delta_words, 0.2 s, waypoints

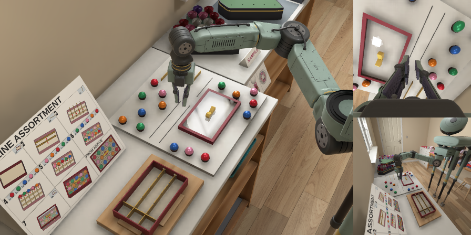R 17 1085 1053, 0 100 -1, -99 0 15, 14. Base. Camera 1183, 0 75 66, 100 0 0

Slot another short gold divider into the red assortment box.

R right 16 away 50 cw 9 B500500500
